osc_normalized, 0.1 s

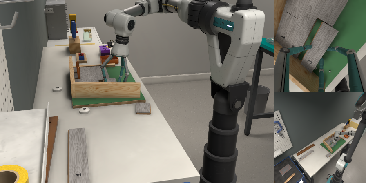R 345 -392 34, 16 -3 -99, -97 17 -17, 54, tips 0 -40 199, 24 19 198, -23 19 197. Base. Camera 783 961 614, -35 -85 -40, -93 37 1

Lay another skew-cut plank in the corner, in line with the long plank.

[0.000, 0.000, 0.000, 0.000, 0.000, 0.000, 0.33, 0.000, -0.063, 0.006, 0.063, 0.038, 0.013, -0.062, 0.031, 0.013, 0.000, 0.000, 0.000]
